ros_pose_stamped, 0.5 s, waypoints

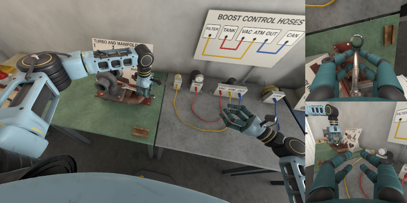R 445 -257 201, 58 82 -5, 82 -58 0, 18, tips 19 -17 132, 19 17 131, -19 17 131, -19 -17 131. L 509 132 159, -2 1 -100, -98 22 2, 10, tips 19 14 131, 19 -13 130, -19 -14 131, -19 13 130. Base. Head 11 54. Camera 126 13 634, 57 12 -81, 20 -98 0
right_pose: {position: {x: 0.4449, y: -0.2566, z: 0.2011}, orientation: {x: -0.643, y: -0.332, z: -0.612, w: 0.319}}
right_gripper: {position: 0.0178}
right_thumb: {thumb_x: 0.0186, thumb_y: -0.0168, thumb_z: 0.1315}
right_index: {index_x: 0.0186, index_y: 0.0172, index_z: 0.1312}
right_middle: {middle_x: -0.0186, middle_y: 0.0171, middle_z: 0.1313}
right_ring: {ring_x: -0.0186, ring_y: -0.0174, ring_z: 0.1312}
left_pose: {position: {x: 0.5086, y: 0.1316, z: 0.1593}, orientation: {x: 0.625, y: -0.780, z: -0.011, w: 0.002}}
left_gripper: {position: 0.0105}
left_thumb: {thumb_x: 0.0186, thumb_y: 0.0139, thumb_z: 0.1307}
left_index: {index_x: 0.0186, index_y: -0.0128, index_z: 0.1303}
left_middle: {middle_x: -0.0186, middle_y: -0.0139, middle_z: 0.1305}
left_ring: {ring_x: -0.0186, ring_y: 0.0133, ring_z: 0.1303}
base: {forward: 0.0000, left: 0.0000, turn_left: 0.000}
head: {pan: 0.200, tilt: 0.943}

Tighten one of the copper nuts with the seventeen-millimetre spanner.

right_pose: {position: {x: 0.4444, y: -0.2564, z: 0.2015}, orientation: {x: -0.643, y: -0.332, z: -0.612, w: 0.319}}
right_gripper: {position: 0.0180}
right_thumb: {thumb_x: 0.0186, thumb_y: -0.0170, thumb_z: 0.1316}
right_index: {index_x: 0.0186, index_y: 0.0173, index_z: 0.1311}
right_ring: {ring_x: -0.0186, ring_y: -0.0169, ring_z: 0.1313}
left_pose: {position: {x: 0.4988, y: 0.1339, z: 0.1597}, orientation: {x: 0.604, y: -0.797, z: -0.016, w: 0.004}}
left_gripper: {position: 0.0000}
left_thumb: {thumb_x: 0.0191, thumb_y: 0.0005, thumb_z: 0.1254}
left_index: {index_x: 0.0186, index_y: 0.0108, index_z: 0.1176}
left_middle: {middle_x: -0.0186, middle_y: 0.0117, middle_z: 0.1171}
left_ring: {ring_x: -0.0186, ring_y: -0.0111, ring_z: 0.1167}
base: {forward: -0.0001, left: 0.0002, turn_left: 0.000}
